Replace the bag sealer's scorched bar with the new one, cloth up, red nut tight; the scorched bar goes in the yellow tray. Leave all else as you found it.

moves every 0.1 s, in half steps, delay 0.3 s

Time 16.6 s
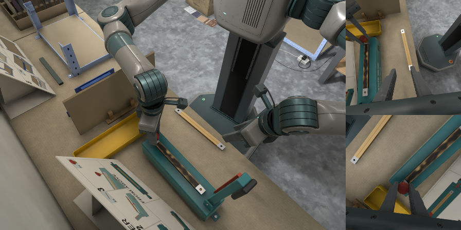C555 R488692359500600500498500400029e456634438 L548672353469588536576500565040e653616336

R500488503498360499500
R500488503500360500500
R500488503500360500500
R500488503500360500500
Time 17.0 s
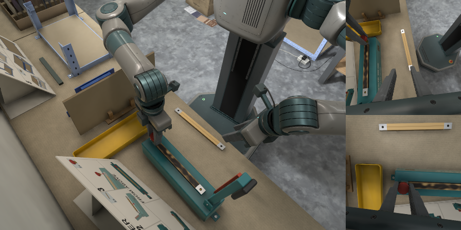C555 R488692359500600500573500431029e455631438 L548672353469588536576500565040e653616336

R500488503500360500500
R500488503500360500500
R500488503500360500500
R500488503500360500500
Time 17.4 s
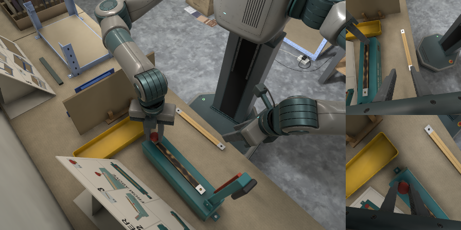C555 R488692359500600500600500508029e455629438 L548672353469588536576500565040e653616336

R500488503500360500500
R500488503500360500500
R500488503500360500500
R500488503500360500500
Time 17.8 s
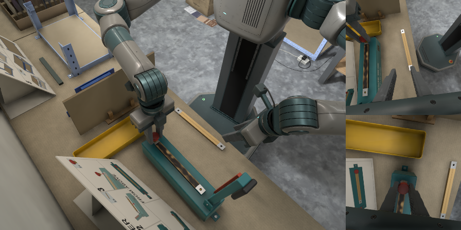C555 R488692359500600500561500579029e454627438 L548672353469588536576500565040e653616336

R500488503500360500500
R500488503500360500500
R500490503500360500500
R500490503500362500500
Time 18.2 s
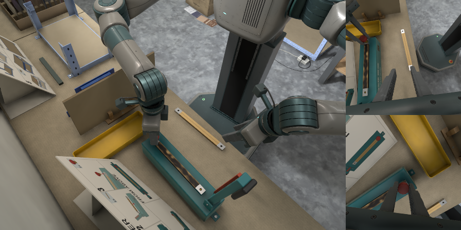C555 R488692359500600500493500600029e454626438 L548672353469588536576500565040e653616336

R500490503500362500500
R500490503500360500500
R500490503500368500500
R500490503500406500500
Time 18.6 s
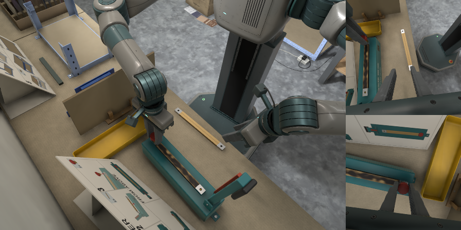C555 R488692359500600500416500554029e454624438 L548672353469588536576500565040e653616336

R500490503500450500500
hold
hold
hold
